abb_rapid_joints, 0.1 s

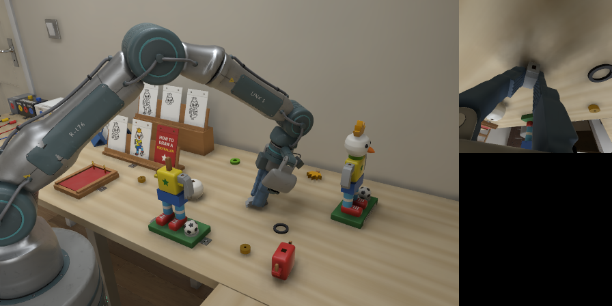R joints -4 47 79 7 73 -165, 597 66 781, -33 10 -94, -26 -97 -1, 19. Torso joints 28. Camera 258 -709 1329, 29 86 -43, 94 -33 -3
MoveAbsJ [-3.7,46.6,79.5,7.0,73.0,-164.6], vmax, fine, tool0;
g_MoveTo 18.8;
Set_torso [28.4];

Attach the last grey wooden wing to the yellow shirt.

MoveAbsJ [-3.9,43.5,81.8,6.9,71.4,-163.0], vmax, fine, tool0;
g_MoveTo 10.4;
